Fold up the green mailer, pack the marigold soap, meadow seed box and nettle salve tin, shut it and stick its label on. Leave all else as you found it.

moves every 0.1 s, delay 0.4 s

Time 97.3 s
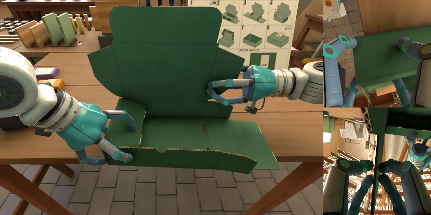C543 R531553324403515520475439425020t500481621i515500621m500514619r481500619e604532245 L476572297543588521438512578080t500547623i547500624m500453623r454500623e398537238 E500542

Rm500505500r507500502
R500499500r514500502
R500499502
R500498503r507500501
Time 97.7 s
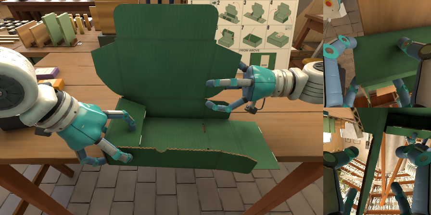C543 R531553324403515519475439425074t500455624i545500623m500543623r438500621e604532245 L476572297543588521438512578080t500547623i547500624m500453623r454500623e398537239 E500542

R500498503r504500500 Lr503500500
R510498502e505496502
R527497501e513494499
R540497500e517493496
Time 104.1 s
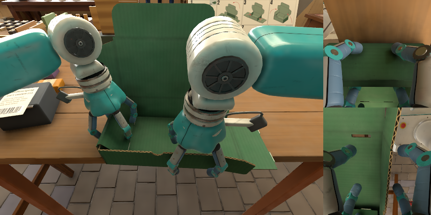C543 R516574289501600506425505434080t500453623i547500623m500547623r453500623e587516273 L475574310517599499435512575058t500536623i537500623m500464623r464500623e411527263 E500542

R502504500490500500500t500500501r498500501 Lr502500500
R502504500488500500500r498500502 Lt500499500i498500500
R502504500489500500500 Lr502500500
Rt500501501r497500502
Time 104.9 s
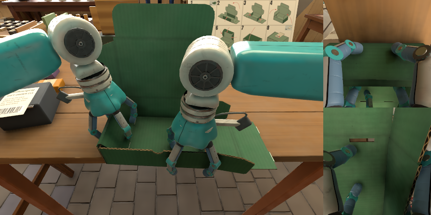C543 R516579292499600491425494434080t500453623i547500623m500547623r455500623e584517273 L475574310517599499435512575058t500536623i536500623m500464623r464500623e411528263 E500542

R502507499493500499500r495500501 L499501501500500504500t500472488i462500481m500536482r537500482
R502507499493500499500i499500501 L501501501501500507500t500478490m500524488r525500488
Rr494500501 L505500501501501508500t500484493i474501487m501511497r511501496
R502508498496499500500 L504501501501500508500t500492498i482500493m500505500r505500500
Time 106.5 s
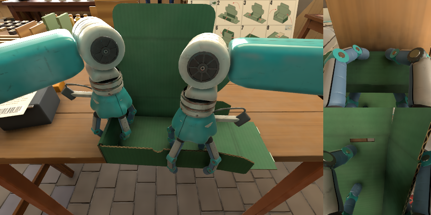C543 R516579292499599486425490434080t500453623i546500623m500547623r455500623e583517274 L474576310498600500434498575034t500525622i524500622m500477621r477500621e416525267 E500542

Rr490500501 L499495501500500492500
L498495501500500495500t500490494
L498497501m500518487
L499499501501499504500r518500487
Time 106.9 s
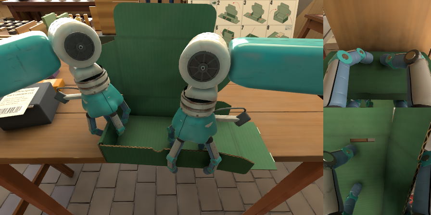C543 R516579292499599486425490434080t500454623i546500623m500547623r455500623e583517274 L472576310515599499435511575013t500515618i517500619m500488617r488500617e410527264 E500542

Rr489500501 L499500501501499509500t500491495
L499500501501500512500
L499500501501500513500
Rt500499500
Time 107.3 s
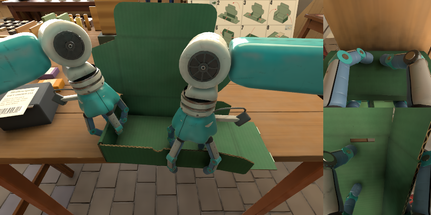C543 R516579292499599486425489434080t500454623i546500623m500547623r454500623e583517274 L472576310520598498436514575013t500515618i517500619m500488618r488500617e408528262 E500542

L498500500500499503500t500489493m500516489r516500489
Rr489500501
Rr488500500
Ri501500501 Li478500485
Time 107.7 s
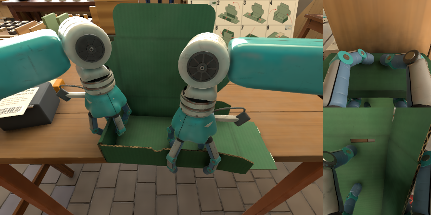C543 R516579292499599486426490434079t500454623i546500623m500547623r454500623e583517274 L472576311503600500435502576012t500515618i516500619m500489617r489500617e412526266 E500542

L498498500499499501500t500495497i486500491m500508495r508500495
L498496500500500502500t500508502i503500500m500492503r492500503
L498496501500500502500t500516504i515500503m500479506r479500506
Rt500498501i499500500 Lt500518504i519500504m500477506r477500506
Rr487500501 Lt500511503m500482504
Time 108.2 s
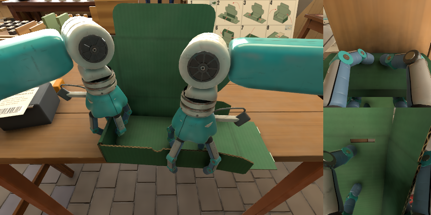C543 R516579292499599486426489434079t500454623i547500623m500547623r454500623e583517274 L472576311502600500435501576012t500515618i516500619m500489617r489500617e413526266 E500542

Ri498500500 Lt500504501i507500501m500493501r493500501
hold
Rt500498500i498500499r487500500 Lm500501500
hold
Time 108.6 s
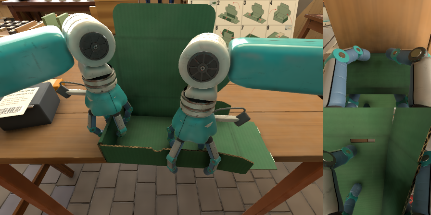C543 R516579292499599486426490434079t500454623i548500624m500547623r454500623e583517274 L472575311500600500435500576042t500529622i526500622m500474622r474500622e413525267 E500542

hold
Rr486500500 L501480501t500496500i497500500m500504500r504500500
Ri501500500 L501463501t500495500i496500500m500505500
L500461501m500505500r504500500
L500470500t500495500i496500500m500505500r504500500e495485512
Rt500497501 L500484501t500495500i496500500m500505500r504500500e494486511
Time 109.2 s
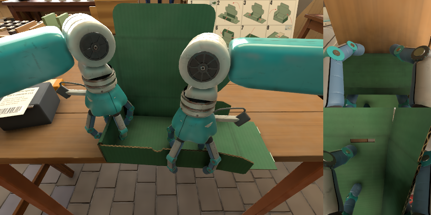C543 R516579292499599486426489434080t500454623i546500623m500547623r454500623e583517274 L472575311500600500435500576052t500533623i533500623m500467623r467500623e413525267 E500542

L499495501t500495500i496500500m500505500r504500500e495491507
Ri501500501 Lt500495500i496500500m500505500r504500500e497494504
Rr485500500 L500500500t500496500i496500500m500505500r504500500
Lt500495500i496500500m500505500r504500500
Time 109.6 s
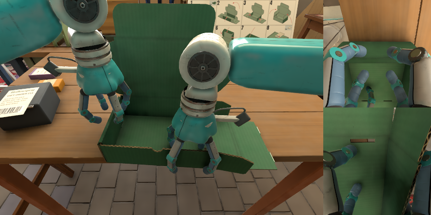C543 R516579292498599486426489434080t500454623i546500623m500547623r454500623e583517274 L472561311500600500435500576041t500528623i529500623m500473623r471500623e412520271 E500542

L500501500t500496500i496500500m500505500r504500500
Lt500495500i496500500m500505500r504500500
Ri499500500 Lt500495500i496500500m500505500r504500500
L500500501t500495500i496500500m500505500r505500500
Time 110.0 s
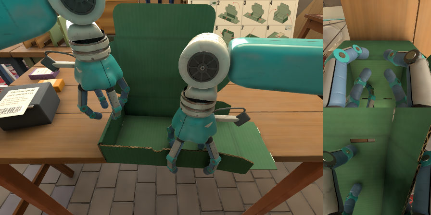C543 R516579292499599486426490434080t500454623i547500623m500547623r454500623e583517274 L472560311500600500435500576029t500521623i525500623m500478623r476500623e410517273 E500542

Lt500495500i496500500m500506500r505500500
Rr484500500 L500500500t500495500i496500500m500506499r505500500
L500501500t500495500i496500500m500506499r505500500
Lt500495500i496500500m500506500r505500500
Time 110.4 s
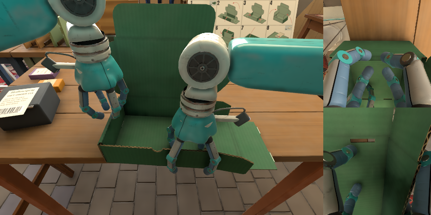C543 R516579292499599486426490434080t500454623i548500624m500547623r454500623e583517274 L472560311500600500435500576018t500515623i520500623m500484623r480500623e410517273 E500542

Ri499500500 Lt500495500i496500500r505500500
Rt500496500i498500499 L500502500t500495500i495500500m500505500r505500500
L500505500i495500500r505500500
L500506501i495500500m500504499r506500499
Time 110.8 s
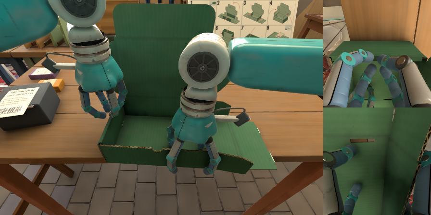C543 R516579292499599486426490434080t500454623i547500624m500547623r454500623e583517274 L472561311500600500435500576005t500509623i516500623m500490623r486500623e410517273 E500542

L499507501i495500500r507500499
Ri501500500 L499509501i494500500r507500499
L499511502i493500499
Lt500492496i489500494m500510495r513500493
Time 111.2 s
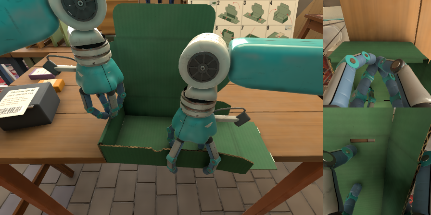C543 R516579292499599486426489434080t500453623i546500623m500547623r453500623e583517274 L472562311500600500435500576000t500505624i511500623m500494624r490500624e410518273 E500542

Lt500483489i476500484m500523485r526500482
Lt500475481i466500471m500533472r535500469
Rt500498501 L498511501t500474479i465500469m500534469r537500466
Lt500475480i467500471m500533470r536500467
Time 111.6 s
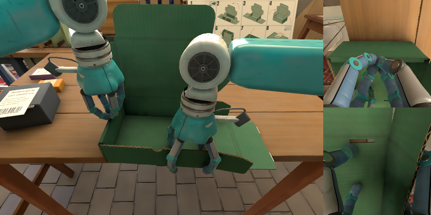C542 R516579293498599486426489434080t500453623i546500623m500547623r453500623e583517274 L472562311500600500435500576000t500505624i510500625m500495624r491500626e410518273 E500542

Lt500474480i467500470m500534469r536500467
L498510501t500474479i466500469m500534468r537500466
Rr486500500
R500503498497501499500 Lt500478482i470500473m500531472r533500470
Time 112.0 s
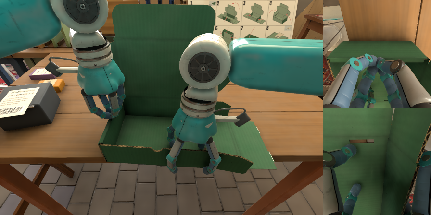C542 R516579293498599486426489434080t500453623i546500623m500547623r452500623e583517274 L472562311501600501435500576000t500503623i507500623m500496623r493500624e410518273 E500542

R499493496499501499500r487500500 Lt500496494i488500489m500511489r514500487
R498482494505501499500t500499500i499500501m500499500r493500500 Lt500517500i512500499m500485499r488500498
R500473492514501499500t500506499i491500500m500491499r515500499 Lt500524502i521500501m500476501r478500500
R505468491521500499500t500515498i480500497m500479497r530500497 Lt500524502i522500502m500477503
